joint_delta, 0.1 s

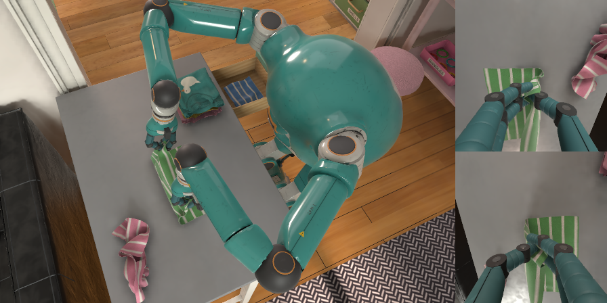R joints 126 55 -78 112 -94 85 78, 517 -54 795, 23 3 -97, -97 -11 -23, 0, tips 0 3 141, 12 1 147, -12 7 148. L joints 117 69 -68 119 91 -92 -96, 489 144 796, 13 1 -99, 98 11 13, 0, tips 0 3 146, 12 -5 147, -12 -4 148. Torso joints 273. Base. Camera 522 530 1740, -18 -46 -87, -94 34 2

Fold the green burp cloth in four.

R493515494563453490547500t500517489i500480489m500477487 L495505498557474504555500t500474483i500520490m500522487 B500500500
